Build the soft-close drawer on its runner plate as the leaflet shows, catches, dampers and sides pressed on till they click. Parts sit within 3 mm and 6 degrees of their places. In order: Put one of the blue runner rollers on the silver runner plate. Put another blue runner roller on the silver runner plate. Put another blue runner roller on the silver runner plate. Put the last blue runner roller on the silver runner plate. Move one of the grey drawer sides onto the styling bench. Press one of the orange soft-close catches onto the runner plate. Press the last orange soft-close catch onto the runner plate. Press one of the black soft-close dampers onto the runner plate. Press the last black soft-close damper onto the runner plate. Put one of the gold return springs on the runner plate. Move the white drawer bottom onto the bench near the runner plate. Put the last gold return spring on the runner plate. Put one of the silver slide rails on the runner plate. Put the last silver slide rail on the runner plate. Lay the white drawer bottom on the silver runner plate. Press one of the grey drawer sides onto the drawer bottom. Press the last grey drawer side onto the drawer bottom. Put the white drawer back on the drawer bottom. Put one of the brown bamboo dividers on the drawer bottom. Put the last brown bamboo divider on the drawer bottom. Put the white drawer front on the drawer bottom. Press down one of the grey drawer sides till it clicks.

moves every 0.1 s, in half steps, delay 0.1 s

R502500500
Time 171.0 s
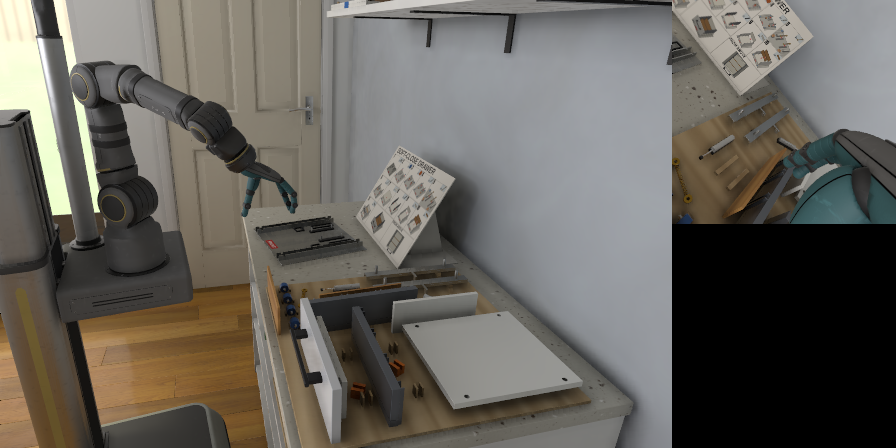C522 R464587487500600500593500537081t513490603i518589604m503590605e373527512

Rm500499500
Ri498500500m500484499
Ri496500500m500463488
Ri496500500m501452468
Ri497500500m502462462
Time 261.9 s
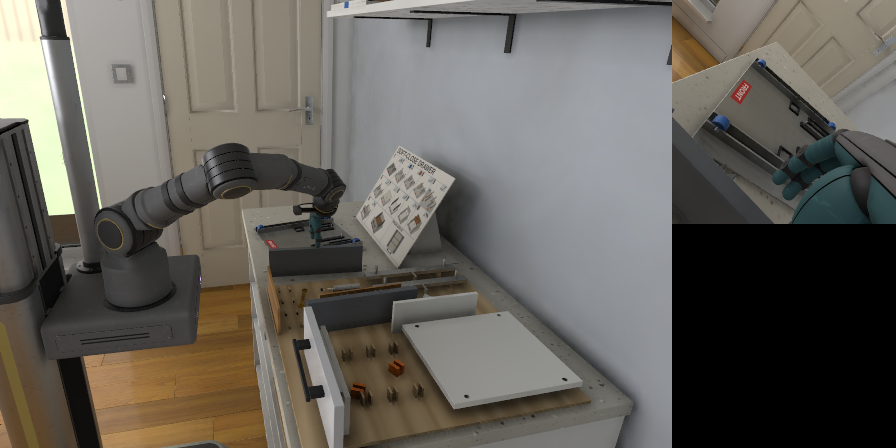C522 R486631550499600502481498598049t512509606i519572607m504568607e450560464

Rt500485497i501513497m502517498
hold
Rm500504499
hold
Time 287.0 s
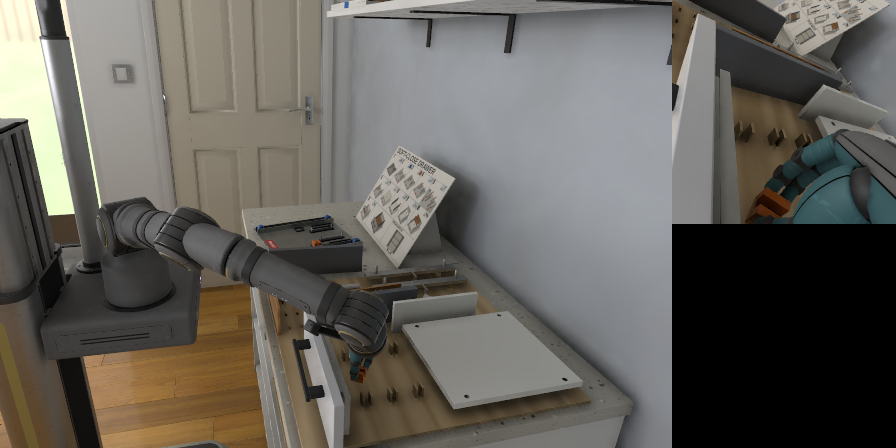C522 R511640426485598508545500589017t513525604i521553605m506555605e440579430

R501470506
R498442514
R491418547500504500500
R482416587500506500500e448400500
R472434624500510500500
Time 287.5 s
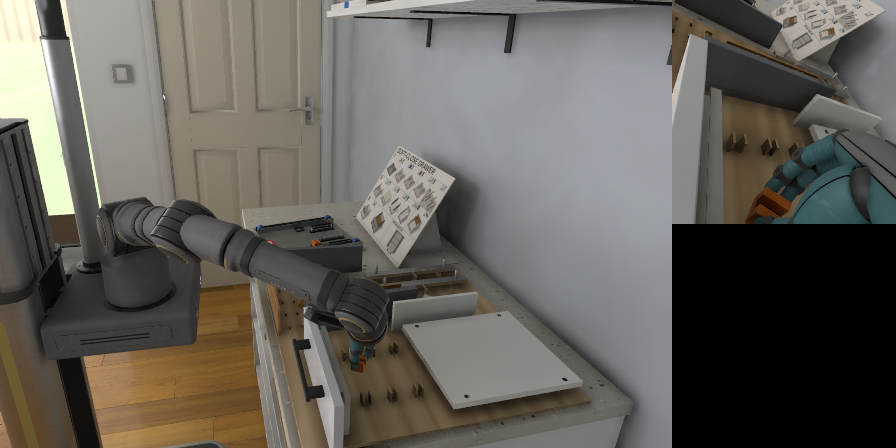C522 R511634428485599508545500589017t513525604i521553605m506555605e438574430

R467458651500512502500
R462478665500514502500
R461492671502516502500
R459498672502518502500
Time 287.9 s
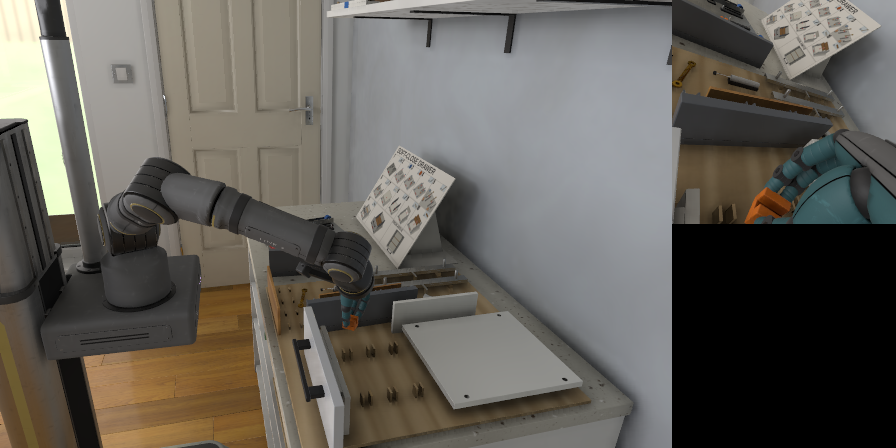C522 R507625449485599508550500586017t513525604i521553605m506555605e429558432

R461500671502518502500
R461500673502518500500
R461500673502520500500
R461502671500520500500
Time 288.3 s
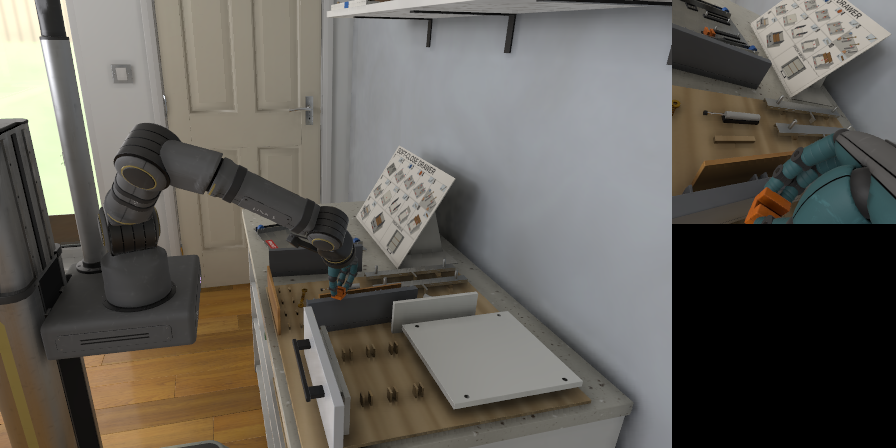C522 R501625475485598510558500581017t513525604i521553605m506555605e424547440

R461502669500522502500
R461500669500522502500
R461500669502522500500
R463500671502522500500
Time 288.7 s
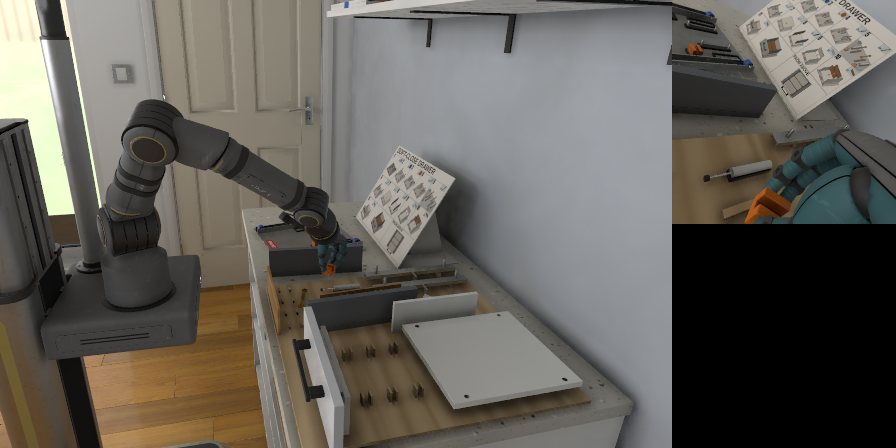C522 R495625502486598512567501574017t513525604i521553605m506555605e424539451

R463500671502522500500
R463500669502522500500
R462498665502522500500
R462498665502522500500
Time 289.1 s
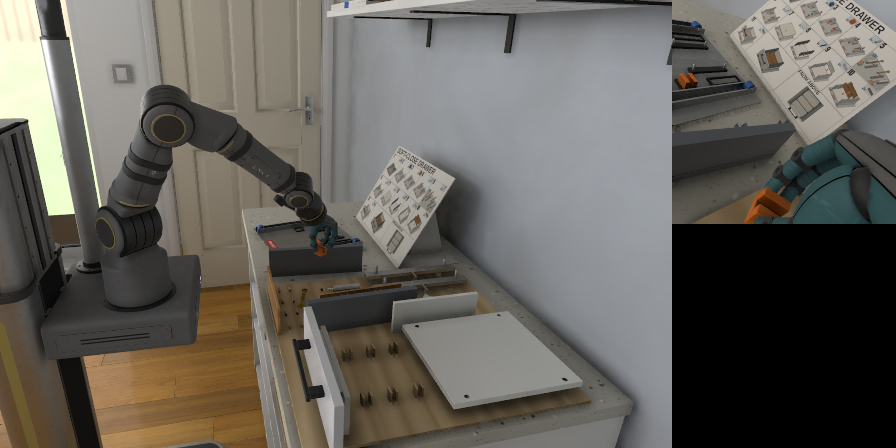C522 R490625528487598514576501565017t513525604i521553605m506555605e425535466

R463496669502522500500e486498626
R463494671502522498500e480508627
R463494671502520498500
R463496669502520498500
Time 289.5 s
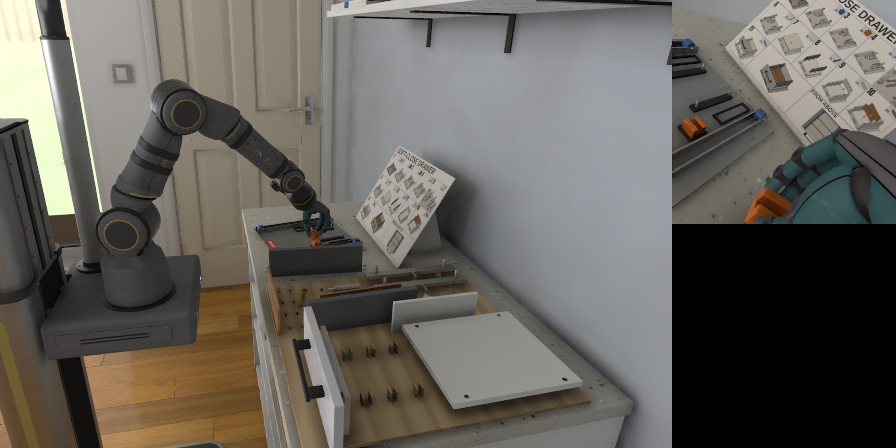C522 R484626554488598515583501556017t513525604i521553605m506555605e423534486

R461496669502520498500
R461498671502520498500
R461498673500518498500
R461500673500518498500
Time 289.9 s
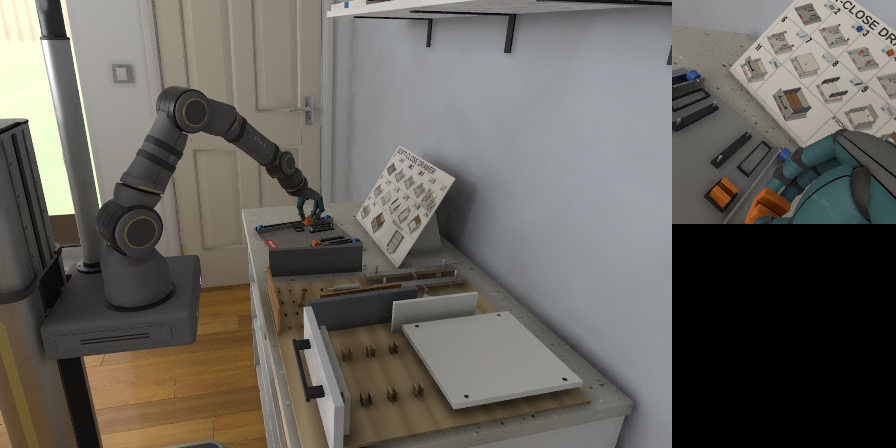C522 R479625580490598517588501547017t513525604i521553605m506555605e419539505

R461504671500516498500
R460524665502514498500
R463546655502514500500
R470576624
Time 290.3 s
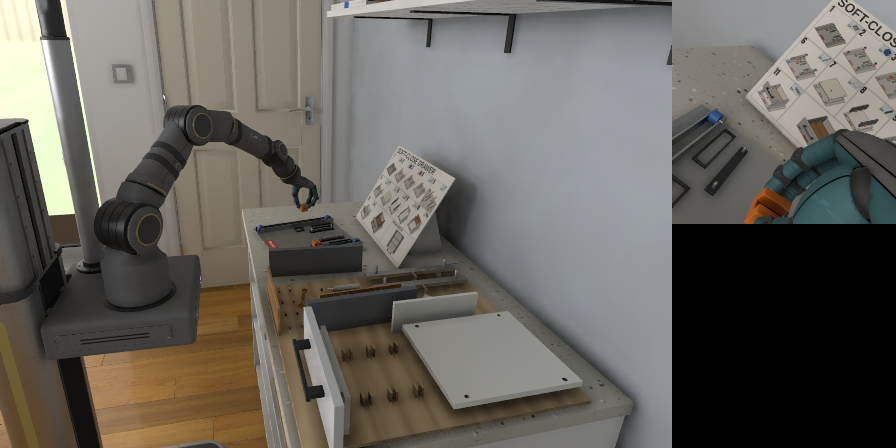C522 R473626607492598518592500539017t513525604i521553605m506555605e416552523

R478598589500508500500
R486602552
R493594525
R499568508
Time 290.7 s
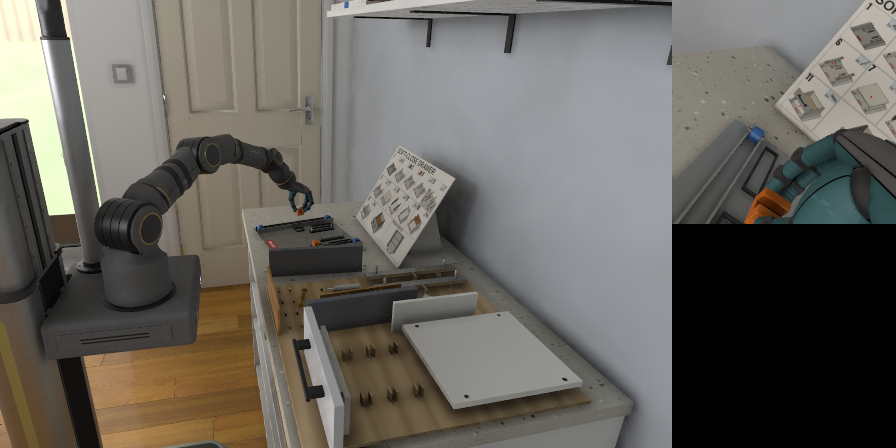C522 R469638624493598518594500535017t513525604i521553605m506555605e416573535

hold
hold
hold
hold
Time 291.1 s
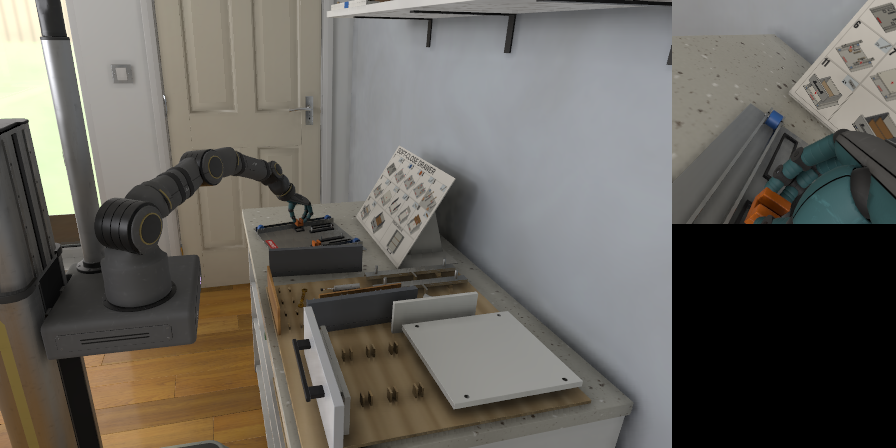C522 R469646625493598518594500534017t513525604i521553605m506555605e416579536

hold
R500500498500500498500
R498502498497500492500
R498502498494500487500
R496504498492500483500
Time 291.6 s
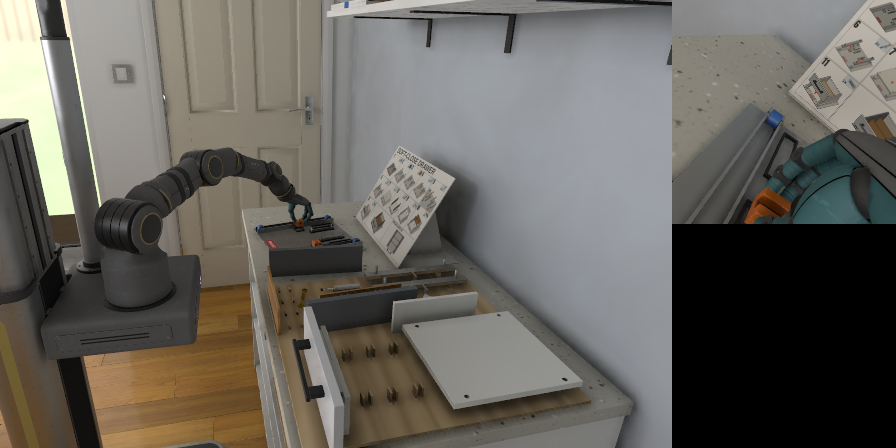C522 R469647625494598518594499534017t513525604i521553605m506555605e416579537

R498504498490502481500
R496506500490502481500
R498506500490502481500
R498506498
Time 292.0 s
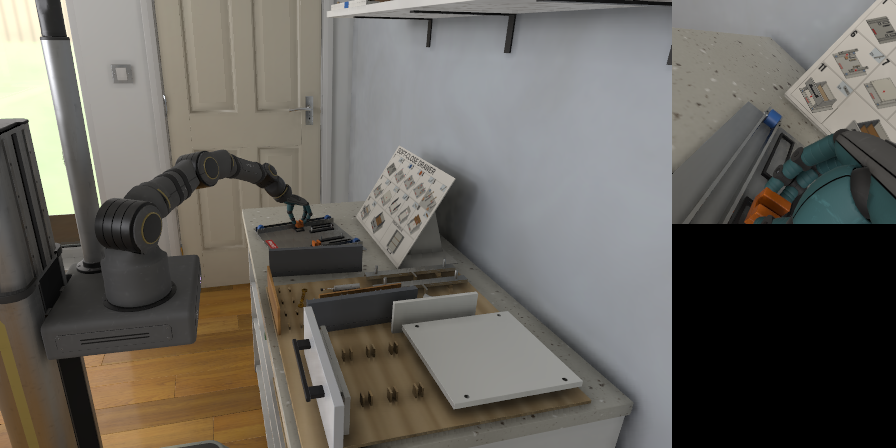C522 R469647625503599513594492534017t513525604i521553605m506555605e413581538

R500508498
R500508498
R500510498
hold
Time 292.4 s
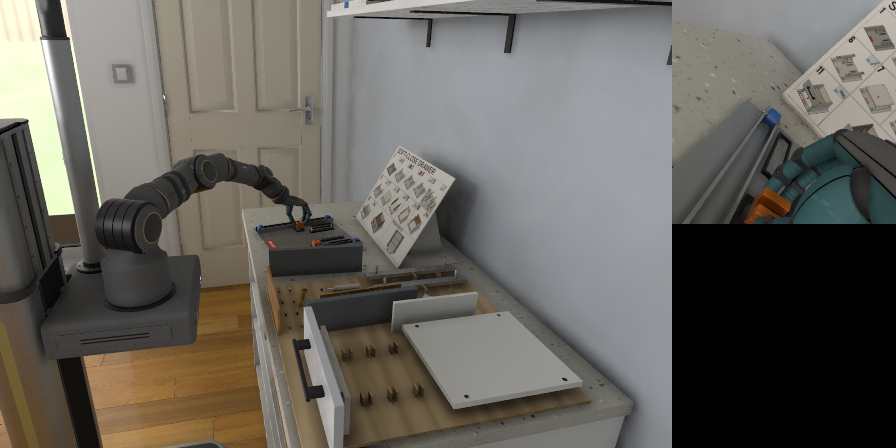C522 R469649625509599510593488534017t513525604i521553605m506555605e411584539

R498502500
R496500500
R494500501502500504500
R498500500503500512500
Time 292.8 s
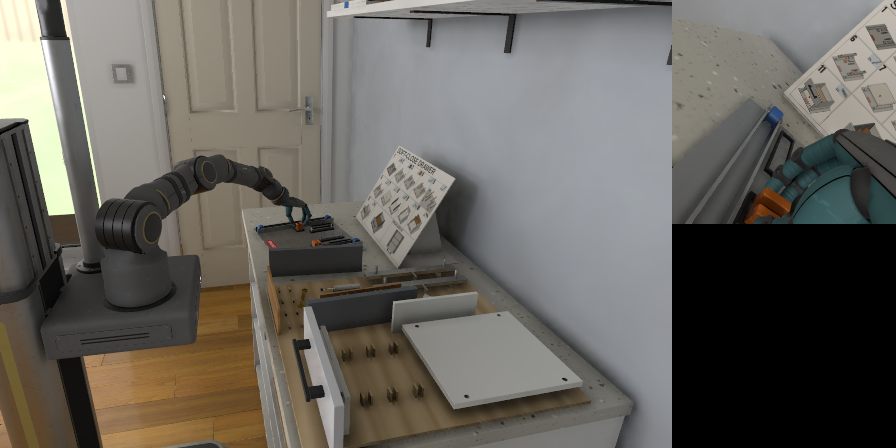C522 R468650625509599510593488534017t513525604i521553605m506555605e411585539

R504500498506500521500
R508502497509500527500
R509502495509500527500
R508502495
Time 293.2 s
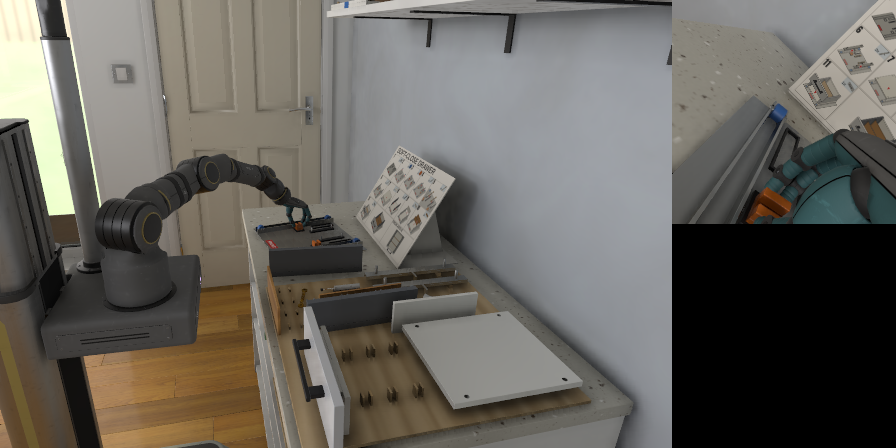C522 R468650625501599513594495533017t513525604i521553605m506555605e414584538

R506502497
R504504498
R502506498
R502508498
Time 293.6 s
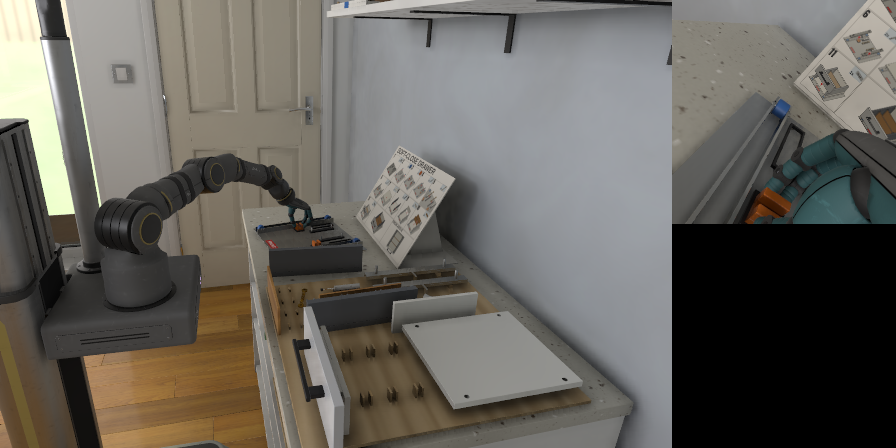C522 R469651625493599515594501533017t513525604i521553605m506555605e417584537

R502512498
R502514498
R502516498
R502518498
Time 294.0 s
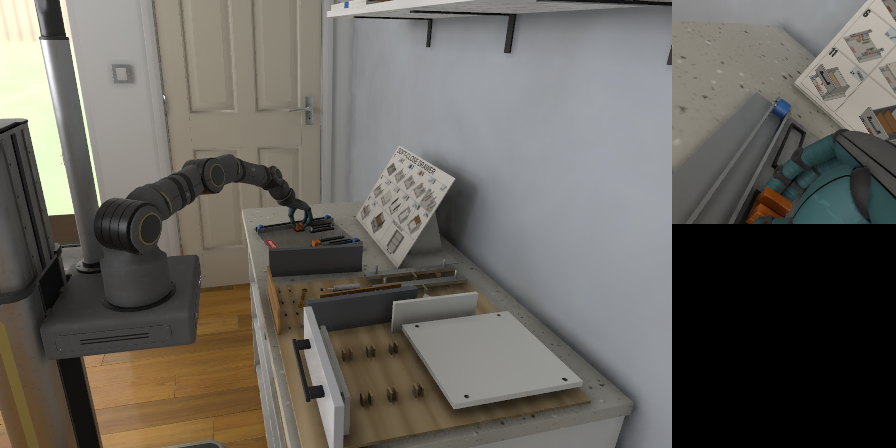C522 R469651625493599516594501534017t513524604i521553605m506554605e417584537

R502520496
R502522496
R502524496
R500526498
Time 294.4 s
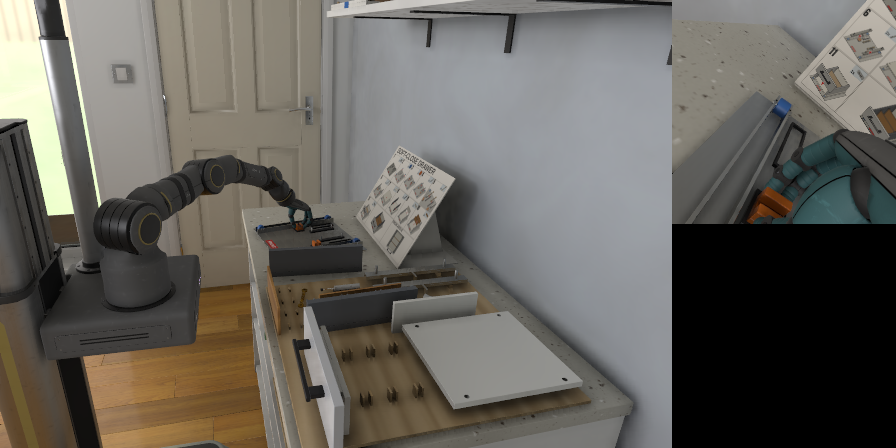C522 R469651625493598516594501534017t513524604i521552605m506554604e417585537

R500528498
R500530498
R500534496
R502502500498500500500
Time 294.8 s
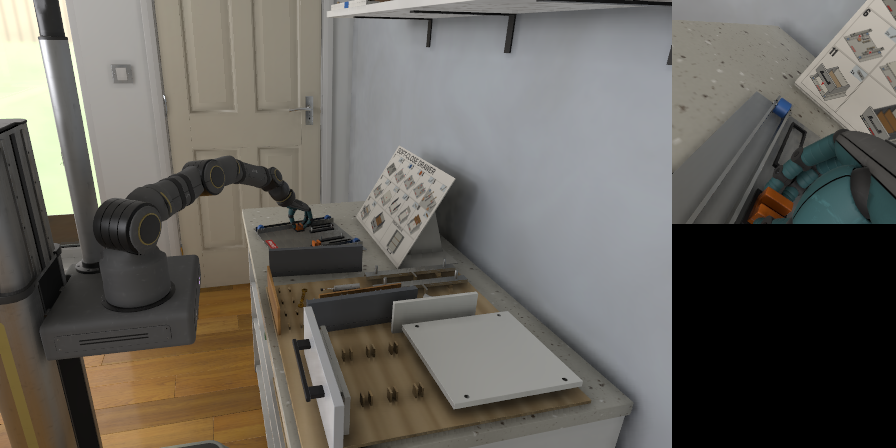C522 R469652625494598517594500534016t513524604i520552605m506554604e417585537

hold
hold
hold
hold
hold
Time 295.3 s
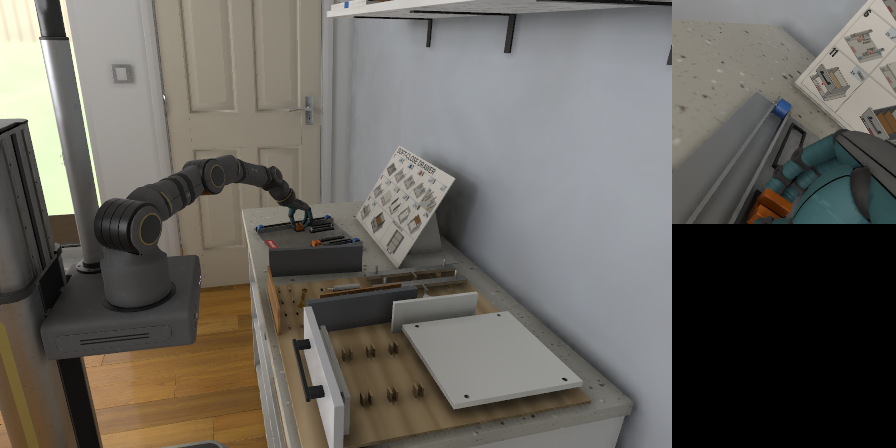C522 R469651625493599516594501534017t513524604i520552605m506554604e417585537

R502500500
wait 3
Rt502518494i498492497m499493497
Rt500506498i499497499m500498499
Rt500499500i500501500m500501500
Rt500499500
Rt500499500i501502500m500502500
Rt501499500i500503500m500503500
